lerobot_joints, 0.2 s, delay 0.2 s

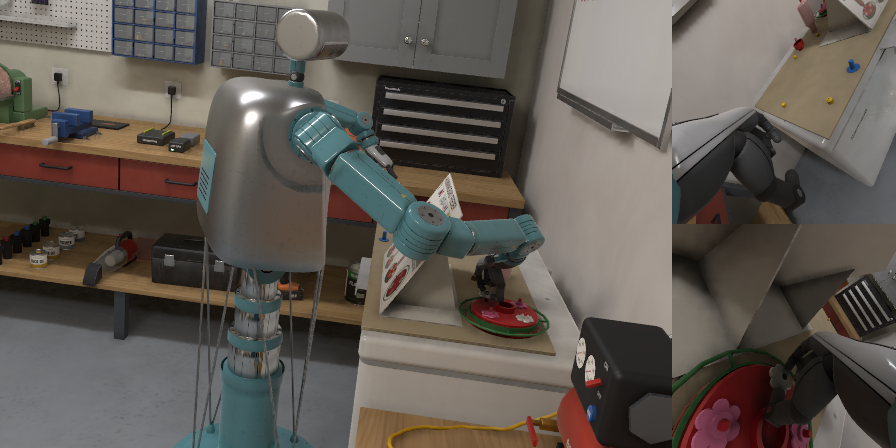R joints 49 53 -46 77 99 -74 -83, 486 -319 52, 11 0 -99, 0 100 0, 19, tips 17 22 106, 17 69 108, 7 43 68. L joints 88 69 -100 64 131 -55 -69, 509 481 110, 0 0 -100, -68 73 0, 31, tips 15 -15 107, 16 -78 108, 6 -43 74. Torso joints 353. Base. Camera -420 -1676 682, 33 90 -29, 94 -31 10
{"right_j1.pos": 48.7, "right_j2.pos": 52.8, "right_j3.pos": -46.2, "right_j4.pos": 77.3, "right_j5.pos": 99.4, "right_j6.pos": -74.4, "right_j7.pos": -83.4, "right_grip.pos": 20, "right_thumb_x.pos": 16.6, "right_thumb_y.pos": 22.1, "right_thumb_z.pos": 105.9, "right_index_x.pos": 17.1, "right_index_y.pos": 69.0, "right_index_z.pos": 107.6, "right_middle_x.pos": 6.5, "right_middle_y.pos": 43.4, "right_middle_z.pos": 67.9, "left_j1.pos": 88.3, "left_j2.pos": 69.0, "left_j3.pos": -100.3, "left_j4.pos": 63.9, "left_j5.pos": 130.7, "left_j6.pos": -55.3, "left_j7.pos": -68.8, "left_grip.pos": 32, "left_thumb_x.pos": 15.4, "left_thumb_y.pos": -15.2, "left_thumb_z.pos": 107.4, "left_index_x.pos": 15.9, "left_index_y.pos": -78.2, "left_index_z.pos": 107.6, "left_middle_x.pos": 6.3, "left_middle_y.pos": -43.5, "left_middle_z.pos": 74.0, "t1.pos": 352.5, "forward.pos": 0.0, "left.pos": 0.0, "turn_left.pos": 0.0}

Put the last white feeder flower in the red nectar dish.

{"right_j1.pos": 48.1, "right_j2.pos": 52.1, "right_j3.pos": -46.2, "right_j4.pos": 76.1, "right_j5.pos": 99.2, "right_j6.pos": -74.0, "right_j7.pos": -84.5, "right_grip.pos": 18, "right_thumb_x.pos": 16.2, "right_thumb_y.pos": 22.9, "right_thumb_z.pos": 105.4, "right_index_x.pos": 18.1, "right_index_y.pos": 66.5, "right_index_z.pos": 106.9, "right_middle_x.pos": 6.5, "right_middle_y.pos": 43.8, "right_middle_z.pos": 67.5, "left_j1.pos": 88.4, "left_j2.pos": 68.8, "left_j3.pos": -100.3, "left_j4.pos": 63.8, "left_j5.pos": 130.6, "left_j6.pos": -55.3, "left_j7.pos": -68.7, "left_grip.pos": 32, "left_thumb_x.pos": 15.4, "left_thumb_y.pos": -15.3, "left_thumb_z.pos": 107.5, "left_index_x.pos": 15.8, "left_index_y.pos": -78.1, "left_index_z.pos": 107.6, "left_middle_x.pos": 6.3, "left_middle_y.pos": -43.5, "left_middle_z.pos": 74.1, "t1.pos": 352.4, "forward.pos": 0.0, "left.pos": -0.1, "turn_left.pos": 0.0}
